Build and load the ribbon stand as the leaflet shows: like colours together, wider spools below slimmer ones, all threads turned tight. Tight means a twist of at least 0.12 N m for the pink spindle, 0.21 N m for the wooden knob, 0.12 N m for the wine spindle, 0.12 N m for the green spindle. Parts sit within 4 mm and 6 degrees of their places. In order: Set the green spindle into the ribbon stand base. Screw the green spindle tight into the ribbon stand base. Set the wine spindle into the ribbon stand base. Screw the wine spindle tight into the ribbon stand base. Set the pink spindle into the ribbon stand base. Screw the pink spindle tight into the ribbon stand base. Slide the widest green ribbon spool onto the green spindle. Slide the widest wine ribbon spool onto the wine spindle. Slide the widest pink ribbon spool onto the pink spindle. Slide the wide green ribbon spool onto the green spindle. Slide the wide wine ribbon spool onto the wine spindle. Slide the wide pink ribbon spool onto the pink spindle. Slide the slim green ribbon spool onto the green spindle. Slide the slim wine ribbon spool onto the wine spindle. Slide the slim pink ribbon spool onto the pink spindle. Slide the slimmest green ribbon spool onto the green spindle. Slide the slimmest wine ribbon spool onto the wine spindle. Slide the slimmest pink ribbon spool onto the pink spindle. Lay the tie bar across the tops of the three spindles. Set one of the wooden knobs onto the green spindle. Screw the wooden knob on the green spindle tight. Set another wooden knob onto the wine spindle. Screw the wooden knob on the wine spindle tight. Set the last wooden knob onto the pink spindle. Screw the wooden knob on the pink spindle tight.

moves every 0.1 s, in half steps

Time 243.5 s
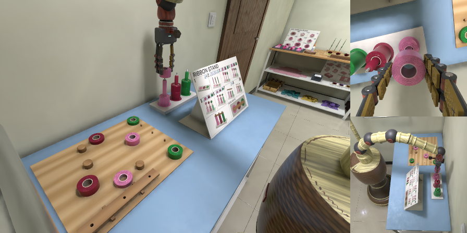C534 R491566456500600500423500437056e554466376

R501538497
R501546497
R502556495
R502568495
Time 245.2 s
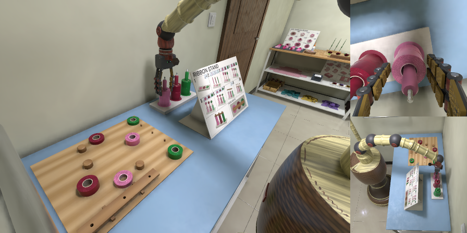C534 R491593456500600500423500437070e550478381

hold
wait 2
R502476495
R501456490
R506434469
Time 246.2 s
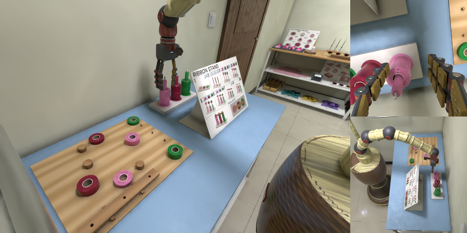C534 R494578440499600501423500436070e555459369

R521496384
R521506384
R522510386
R522512386
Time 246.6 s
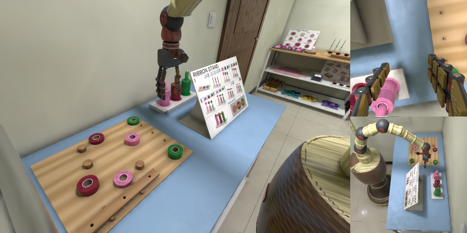C534 R497580416500600501423500436070e559449356

R522514386
R522514386497498499500
R523516387
R521520388
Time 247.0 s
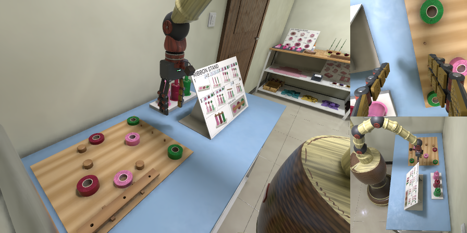C534 R501583393500600501424500435070e561442344

R522526390
R521536397
R521546409
R514550433
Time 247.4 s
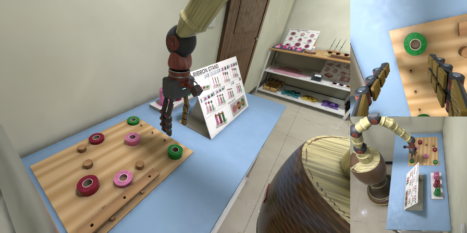C534 R505591372500600501424500435070e561441336

R511548458
R507538480
R507526492
R504510498
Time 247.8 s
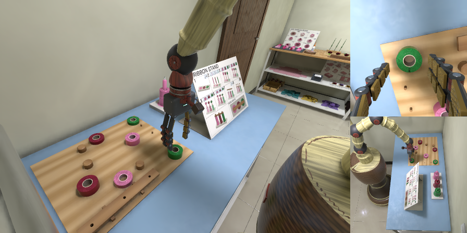C534 R506600366500600500424500435070e557444336

hold
R502496499
hold
hold
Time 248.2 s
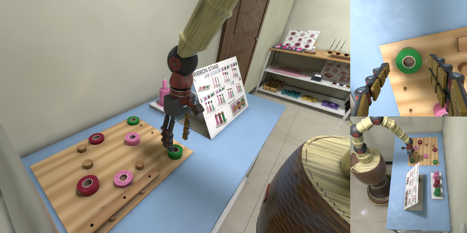C534 R506600366500600500424500435070e557445336

hold
R504498503
R503498505
hold
R504496503
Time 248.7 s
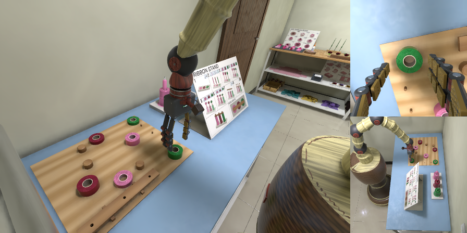C534 R506600366500600500424500435070e557445336

hold
hold
R502510499
R500524500
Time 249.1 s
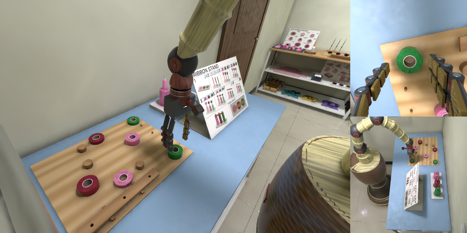C534 R506602366500600500424500435070e557445336

R500542500
R498550501
R500544500
R503528501501500502478
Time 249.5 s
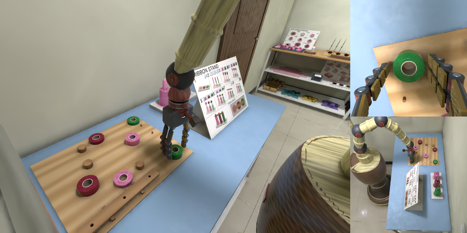C534 R505611367500600500424500435070e552451339

R503514501
R504508500
hold
hold
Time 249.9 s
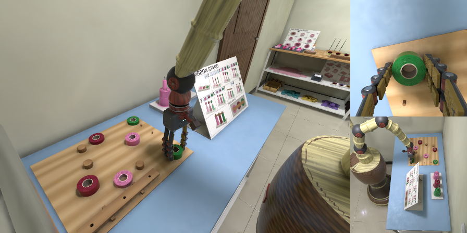C534 R506613366500600500424500435056e551453340

hold
hold
hold
hold
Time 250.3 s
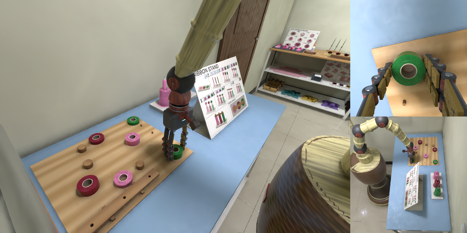C534 R506613366500600500424500435055e551453340

R501476502500500500490
R500452504
R491422521
R484408541
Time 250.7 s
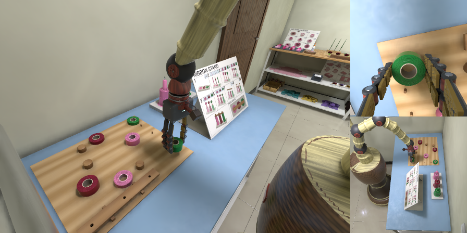C534 R504603369499600500424500435055e554448338

R473408567
R471420584
R468432595
R469440601
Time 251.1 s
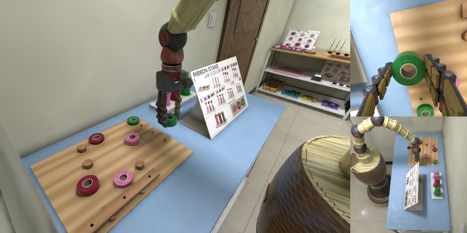C534 R498587386500600499424499435055e558444342

R474446603
R478450606
R483452610
R488454611
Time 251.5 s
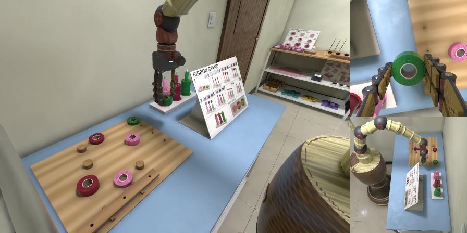C534 R493577408500600499424500435055e557446350

R495456612
R500458612
R506458611
R512456610
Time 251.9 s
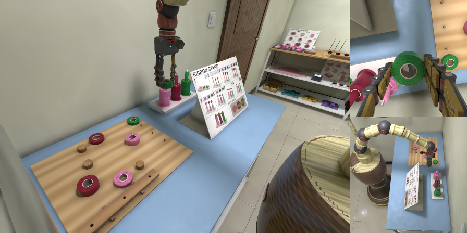C534 R494569431500600499424499435055e557451361

R520456608
R525456607
R531458606
R537460605
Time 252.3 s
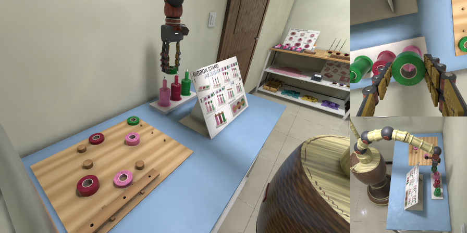C534 R499561454500600499424499435055e559458372

R543464604
R550468603
R555474600
R558484598
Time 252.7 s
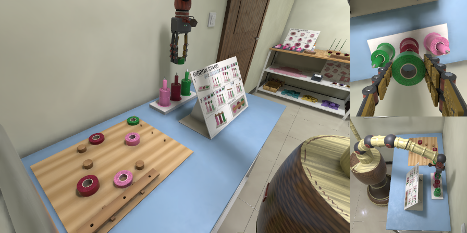C534 R509555475500600499424499435055e562467384

R562500592
R560518581
R546536559
R531546536
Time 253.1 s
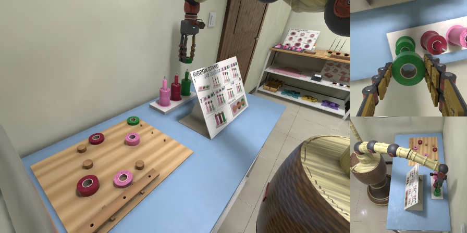C534 R520560491500600499424499435055e566481396

R514540513
R507526501
R502508495
hold
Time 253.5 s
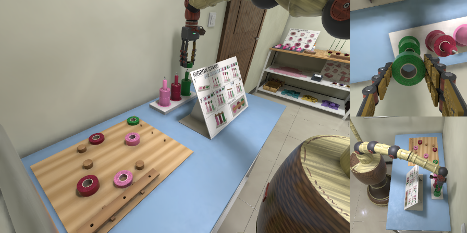C534 R521566492500600500424500435055e567485398

R501496497
hold
R502500495
R502508492
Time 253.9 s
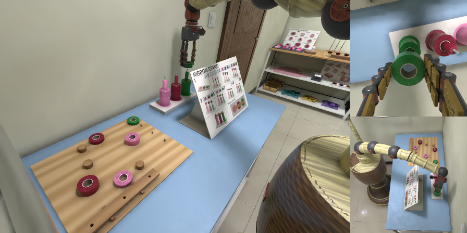C534 R521566493500600500424500435055e567485398

R501520490
R502530492
R501538493
R502546495
